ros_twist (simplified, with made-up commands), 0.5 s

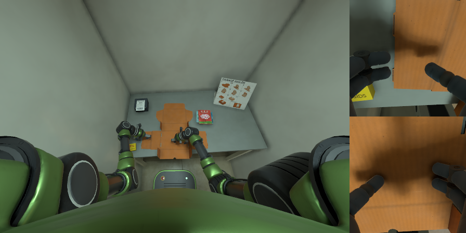R 401 -43 796, 4 0 -100, 0 -100 0, 66, tips 0 -42 142, 12 41 143, -12 41 142. L 422 258 808, 0 -7 -100, 0 -100 7, 43, tips 0 31 130, 12 -29 130, -12 -29 131. Base. Head 0 60. Camera 98 0 1744, 50 0 -87, 0 -100 0

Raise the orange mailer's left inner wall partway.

right_twist: {linear: {x: 0.000, y: 0.000, z: -0.010}, angular: {x: 0.00, y: 0.00, z: 0.00}}
right_gripper: {position: 0.066}
right_thumb: {thumb_x: 0.000, thumb_y: 0.000, thumb_z: 0.000}
right_index: {index_x: 0.000, index_y: 0.000, index_z: 0.000}
right_middle: {middle_x: 0.000, middle_y: 0.000, middle_z: 0.000}
left_twist: {linear: {x: -0.001, y: 0.000, z: -0.051}, angular: {x: 0.00, y: 0.00, z: 0.00}}
left_gripper: {position: 0.043}
left_thumb: {thumb_x: 0.000, thumb_y: 0.000, thumb_z: 0.000}
left_index: {index_x: 0.000, index_y: 0.000, index_z: 0.000}
left_middle: {middle_x: 0.000, middle_y: 0.000, middle_z: 0.000}
cmd_vel: {linear: {x: 0.000, y: 0.000}, angular: {z: 0.000}}
head: {pan: 0.00, tilt: 0.00}
